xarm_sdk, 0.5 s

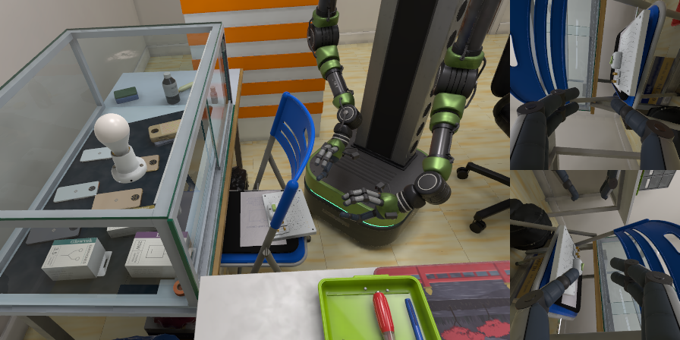R 429 12 538, 98 18 0, 0 0 100, 45, tips 0 -32 145, 12 30 146, -12 30 146. L 508 161 538, 69 -72 0, 0 0 -100, 45, tips 0 32 146, 12 -31 147, -12 -31 147. Camera 1120 434 1303, -50 -53 -69, -69 72 -6
right.set_servo_cartesian([428.6, 11.7, 537.6, 90.1, -0.1, 100.4])
right.set_gripper_position(300)
right.move_thumb(0.0, -31.7, 145.4)
right.move_index(11.5, 29.9, 146.4)
right.move_middle(-11.5, 29.9, 146.4)
left.set_servo_cartesian([508.4, 161.1, 537.8, -89.9, -0.1, -136.4])
left.set_gripper_position(303)
left.move_thumb(0.0, 31.6, 145.7)
left.move_index(11.5, -30.5, 146.6)
left.move_middle(-11.5, -30.5, 146.6)

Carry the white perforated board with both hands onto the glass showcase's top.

right.set_servo_cartesian([428.9, 11.5, 505.2, 90.1, -0.1, 100.4])
right.set_gripper_position(303)
right.move_thumb(0.0, -32.0, 145.4)
right.move_index(11.5, 30.0, 146.3)
right.move_middle(-11.5, 30.0, 146.3)
left.set_servo_cartesian([508.6, 161.6, 505.5, -89.9, -0.1, -136.4])
left.set_gripper_position(305)
left.move_thumb(0.0, 32.1, 145.6)
left.move_index(11.5, -30.2, 147.0)
left.move_middle(-11.5, -30.2, 147.0)
